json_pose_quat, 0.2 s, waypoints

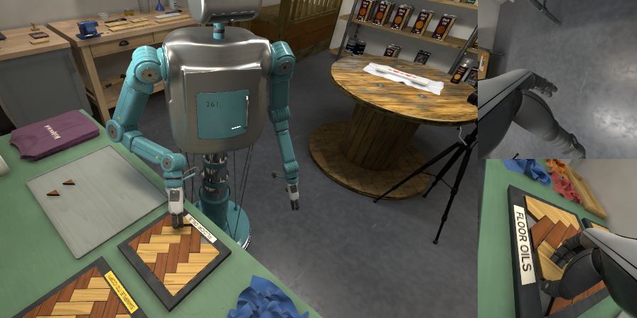R 330 -217 838, 2 0 -100, 97 -23 2, 32, tips 15 22 124, 24 69 125, 6 69 126. L 152 391 575, -34 24 -91, -94 -1 34, 96, tips 15 12 123, 21 -106 124, 4 -106 125. Base. Camera 945 -236 1680, -70 27 -66, 30 95 7
{"right": {"position": [0.330, -0.217, 0.838], "rotation": [0.005, 0.785, 0.620, 0.008], "gripper": 0.032, "thumb": [0.015, 0.022, 0.124], "index": [0.024, 0.069, 0.125], "middle": [0.006, 0.069, 0.126]}, "left": {"position": [0.152, 0.391, 0.575], "rotation": [0.039, 0.678, -0.704, -0.208], "gripper": 0.096, "thumb": [0.015, 0.012, 0.123], "index": [0.021, -0.106, 0.124], "middle": [0.004, -0.106, 0.125]}, "base": [0.000, 0.000, 0.000]}

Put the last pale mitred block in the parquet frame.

{"right": {"position": [0.330, -0.218, 0.837], "rotation": [0.021, 0.784, 0.620, 0.018], "gripper": 0.017, "thumb": [0.015, 0.029, 0.123], "index": [0.023, 0.066, 0.125], "middle": [0.006, 0.066, 0.125]}}
